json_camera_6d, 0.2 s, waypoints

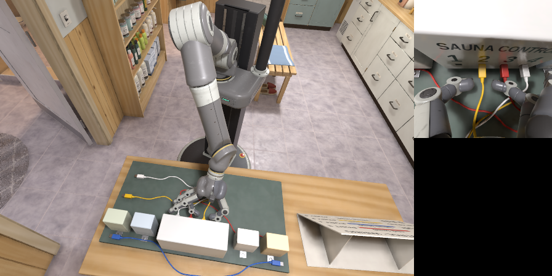R -12 303 824, -23 94 26, -97 -25 3, 33, tips 0 -30 158, 30 125 157, 0 27 160, -30 125 157. Base. Camera 886, 4 -63 -78
{"arm": {"position": [-0.012, 0.303, 0.824], "rotation": [-0.092, 0.247, -0.965, -0.968, -0.249, 0.029], "gripper": 0.033, "thumb": [0.000, -0.030, 0.158], "index": [0.030, 0.125, 0.157], "middle": [0.000, 0.027, 0.160], "ring": [-0.030, 0.125, 0.157]}, "base": [0.000, 0.000, 0.000]}

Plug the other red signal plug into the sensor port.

{"arm": {"position": [-0.011, 0.297, 0.820], "rotation": [-0.092, 0.247, -0.965, -0.968, -0.249, 0.029], "gripper": 0.033, "thumb": [0.000, -0.030, 0.159], "index": [0.030, 0.125, 0.156], "middle": [0.000, 0.027, 0.159], "ring": [-0.030, 0.124, 0.156]}, "base": [0.000, 0.000, 0.000]}
